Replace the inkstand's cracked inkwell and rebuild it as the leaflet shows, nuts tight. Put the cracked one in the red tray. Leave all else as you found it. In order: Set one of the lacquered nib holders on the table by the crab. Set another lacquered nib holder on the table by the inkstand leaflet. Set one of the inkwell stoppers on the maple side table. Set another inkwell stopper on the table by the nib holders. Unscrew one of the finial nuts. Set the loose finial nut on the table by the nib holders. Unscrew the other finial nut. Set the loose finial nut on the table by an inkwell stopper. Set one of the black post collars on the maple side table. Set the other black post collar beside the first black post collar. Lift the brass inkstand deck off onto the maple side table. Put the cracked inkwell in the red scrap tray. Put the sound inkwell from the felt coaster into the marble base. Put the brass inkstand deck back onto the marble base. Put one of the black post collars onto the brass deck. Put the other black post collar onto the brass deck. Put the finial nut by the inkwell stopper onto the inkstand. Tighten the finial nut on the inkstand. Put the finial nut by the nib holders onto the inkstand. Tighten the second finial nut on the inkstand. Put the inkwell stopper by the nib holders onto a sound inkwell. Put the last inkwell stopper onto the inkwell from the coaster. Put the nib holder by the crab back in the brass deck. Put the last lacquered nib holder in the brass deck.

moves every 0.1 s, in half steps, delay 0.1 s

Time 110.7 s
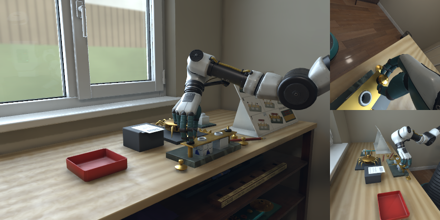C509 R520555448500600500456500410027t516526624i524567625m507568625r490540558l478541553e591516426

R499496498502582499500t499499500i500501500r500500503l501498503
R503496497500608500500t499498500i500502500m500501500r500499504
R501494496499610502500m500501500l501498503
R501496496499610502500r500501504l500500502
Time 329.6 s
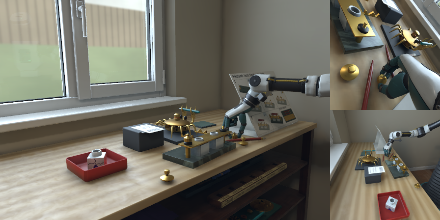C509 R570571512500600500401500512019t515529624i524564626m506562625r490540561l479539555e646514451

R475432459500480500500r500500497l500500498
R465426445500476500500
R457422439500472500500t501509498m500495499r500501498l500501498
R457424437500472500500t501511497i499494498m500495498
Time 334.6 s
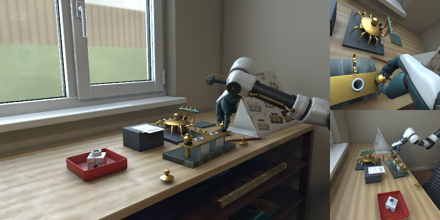C509 R554554485499600499492500600018t514529624i524563625m507560625r490543556l478541551e623535423

R499498496500614500500t501503499i500498499m500499499
R499498496500606500500t500499500i500501500m500501500
R499498496501534498500t501497500i500503500m500503500
R499496498501450498500t501496500i500505500m500505500
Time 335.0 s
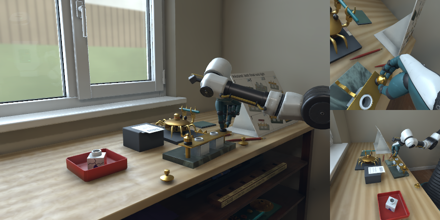C509 R553554485499600500559501580021t513527624i524564625m507562625r490543556l478541551e604527419

R503496497500396500500t501495500i500506500m500509500r500499502l501498502
R503494497500382500500t500498500i500504500m500508500r500498506l500498505
R501496498500380500500i500501500m500504500r500499504l500499504
R498496499500380500500r500497504l500500503
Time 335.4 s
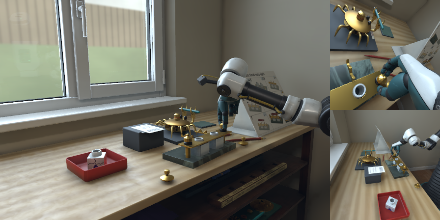C509 R554554485501600500497500600032t514523624i524570625m507571625r490541560l478539554e616534419

R498494499501380502500m500499500r500498504
R499496498501382502500l500500502
R501496498499382502500t501500500
R501494498499388502500r500500502l501500502
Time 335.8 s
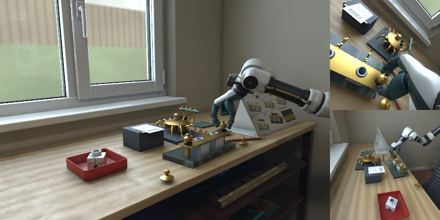C509 R553554485501600501425500566032t514523624i524570625m507570625r490539564l478539557e637532432

R499494498499396502500r500501502l501500502
R500496500498402501500
R498494501498404501500t500505500i500496500m500495500l500500501
R498492501498404501500
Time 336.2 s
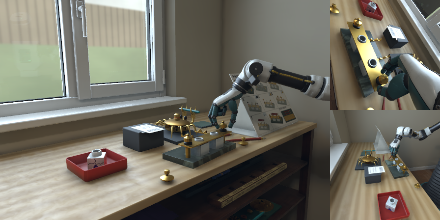C509 R553555485501600501400501501031t515524624i524569625m507570625r490540566l479539559e645521445

R500494500498402501500i500496500m500495500
R500496500498398501500t500504500i500496500m500496500
R499496498498420501500t500501500i500499500m500499500
R501494496500492500500t500505499i499497499m499498499r500500498l501500499
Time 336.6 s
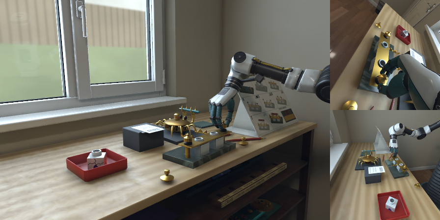C509 R553554485500600500421500438021t515529624i524566626m507564625r490540566l478539559e630514448

R503494497502560499500t501511497i499495499m499496498r500500497l501500497
R507494496501594502500t501513496i499494498m500495498r500500497
R503494495501598502500t502513496i499492498m500494498r500500497l500500497
R501494496501598502500t503512497i499491498m500493498r500500497
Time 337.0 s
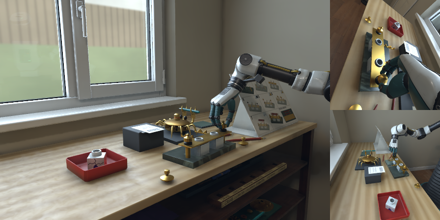C509 R553554485500600500404500471018t514531624i524565625m506564625r490540563l479540556e637516448

R498494494501596502500t504511497r500500497l500501498
R498494494501600502500r500500497l501501498
R498496494501604502500l500501498
R499494496501610502500r500501497l500501498
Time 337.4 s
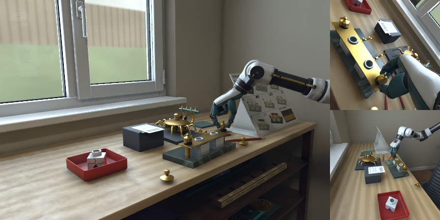C509 R553554485500600500407500536018t514531624i524564626m506562625r490540559l479540554e646523443

R499494496500618500500
R497494497502622499500
R497494497502622499500t504513497m500495498r500501499l500501499
R497494497502620499500
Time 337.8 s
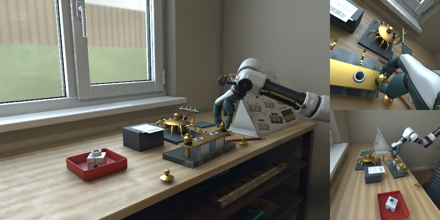C509 R554554485500600499460501592018t514530624i524564626m506562625r490541557l478541552e632534428

R498494499502622499500
R498494499501622498500t502507498i499496499m500498499
R496494499501620498500t500501500i500501500m500501500
R498494499502572499500t500498500i500503500m500502500
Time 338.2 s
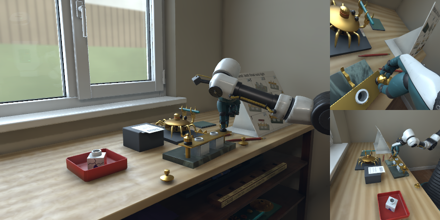C509 R553554485500600499539501592019t514529624i524563625m506562625r490542557l478542551e610531419

R499494498502486499500t501497500i500505500m500504500
R503496497502414499500t501495500i500506500m500505500r500499502l500499501
R503494497502384499500i500504500m500506500r500497503l501498505
R501494498500380500500t501498500m500504500r500499506l500499503
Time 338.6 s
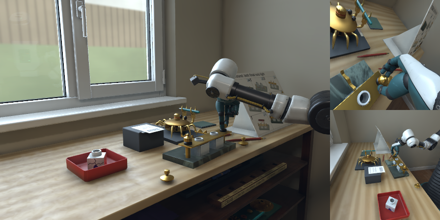C509 R553555485500600500525500597029t514525624i524569625m506568625r490541558l478542552e608530418

R500496500500380500500m500501500r500500504l500498505
R500496500501380502500r500500503l500499504
R499496498501378502500r500500502l501499503
R501494498501382502500r500500502
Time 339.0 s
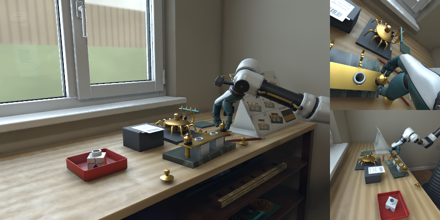C509 R553555485501600500446500584031t515524624i524570625m506570625r491540563l478539558e630534426

R501494498499386502500r500500502l500500501
R501494498498392501500l500500501
R499494498498400501500r500501501
R500494500499404502500t500505500i499494500m500496500
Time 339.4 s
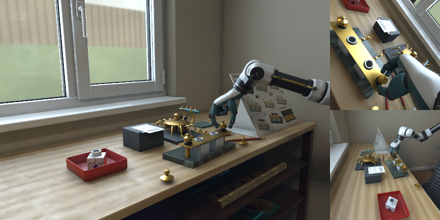C509 R553554485501600501403501523031t515524624i524570625m506570625r491540565l479539559e645524442

R500494500499406502500
R500496500498404501500t500505500i500494500m500496500
R500496500498402501500t500504500i500499500m500496500
R500494500498404501500t500503499i500497499m500499500
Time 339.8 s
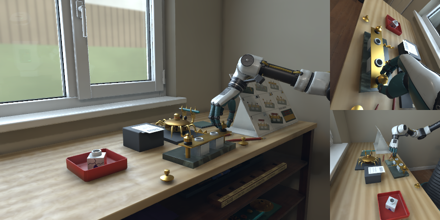C509 R553555485501600501409501459022t515529624i524565626m506565625r491540565l479539559e638517448

R499494498500460500500t501508498i499495499m500498499r499500498l500500498
R501494496500534500500t501508497i499493498m500497498r499500497l501500497
R505494497502586499500t500509497i499495498
R505494497501598502500t501509497r500500497l501501497
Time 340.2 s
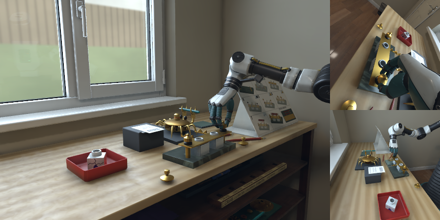C509 R553555485501600500414501449019t515530624i524564626m506564624r490540563l479539557e629514448

R501496496501596502500t502509498i499494498m500496499r500500497
R497496497501596502500t503510498i499492498m500494498l500500498
R497494497501598502500r500501497l500500498
R499494498501604502500t503512497m500494498l500500498
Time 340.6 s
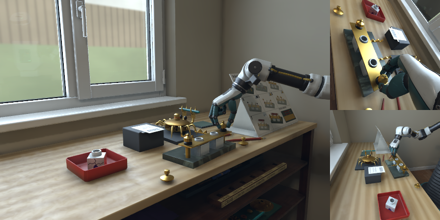C509 R553555485501600500401501512018t514531624i524564625m506564624r490540560l479540554e645520446

R499496498502608501500r500501497l500501498
R499496498502614499500r500501498l500501498
R498496499502620499500
R498496499502622499500
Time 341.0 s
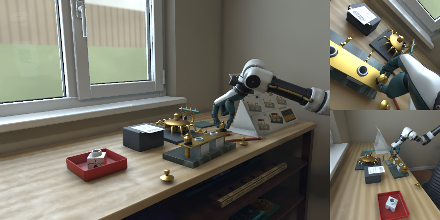C509 R553555485500600499435500576018t515531624i524564625m506564624r490542557l478541552e640531434

R498494499502620499500i498493498r500501499l500501499
R500496500501622498500
R500496500501620498500t502509498i499495499m500497499
R500494500501622498500t501503500i500499500m500499500l500499500
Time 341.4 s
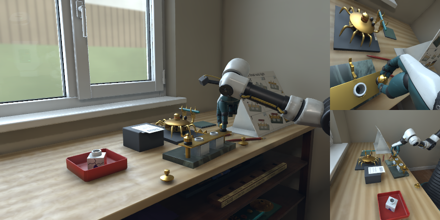C509 R553555485499600499512501599018t515530624i524563625m506563624r490543556l478542551e618534420

R499494498501610498500t500499500i501502500m500502500r500499501l500499501
R499494498501572498500t500498500i500504500m500504500
R501494498t501497500i500505500m500505500
Rm500503500
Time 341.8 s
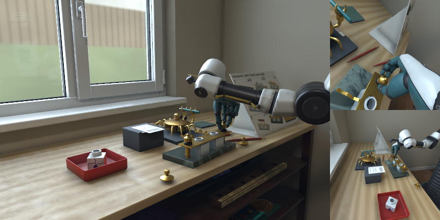C509 R553555485500600500567500574024t514527625i524566625m506566624r490542557l478541552e600524419

R503494495500500500500t501499499m500501500
Rt500499499i500501500r500500502l501500501
R499496498500472500500t500499500r500498503l500500502
R499498498500428500500i500501500m500501500r500499506l500500503
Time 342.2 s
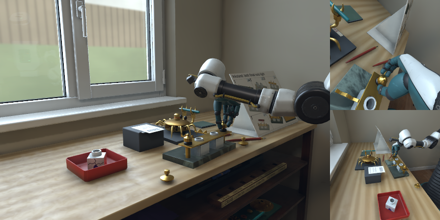C509 R553554485500600500567500574028t515525624i524569625m506568624r490541558l478541552e599524419

R502498499500392500500m500501501l500499503
R503496497500382500500t500499500m500501501r500500504l500500503
R502494499501382502500
R501496498501380502500r500500502l501500502
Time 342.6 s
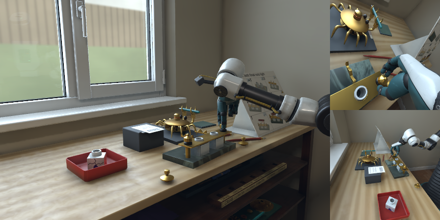C509 R553554485501600500503500600030t515524624i524570625m506569625r490540564l478541556e614533419

R501496498501380502500r500500502l501499503
R501496498501380502500l501498503
R501494498501382502500
R501494498498388501500
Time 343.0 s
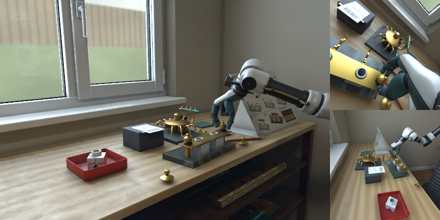C509 R553555485501600501429500570031t515524624i524570625m506569625r490540566l479539559e636532431

R499494498498394501500
R499496498499400502500
R500494500499404502500t500505500i500495500m500495500
R500494500498404501500
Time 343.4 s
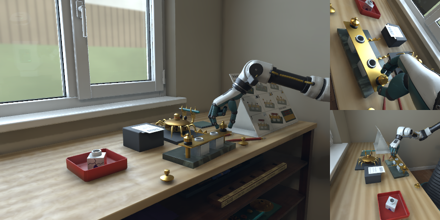C509 R553555485501600501400501505030t515524624i524570625m506569625r490540566l479539560e645521444

R500494500498404501500i500495500m500494500
R500496500498400501500t500504500i499496500
R499496498500408500500t500502499i499498499m500498499
R501494496500466500500t501507498i499496499m500496498r500500498l500501498
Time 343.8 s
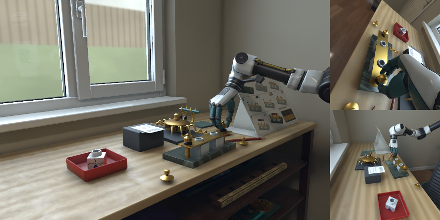C509 R553555485500600500418500443020t515529624i524565626m506564626r490540566l479539560e632515448

R503494497500542500500t501512496i499493498m500495497r500500497l501500497
R506494498500588500500t501514496i499495499l501500497
R505494497501598502500t501513497i499493498m500494498r500500497l501500497
R501494496501598502500r500500497
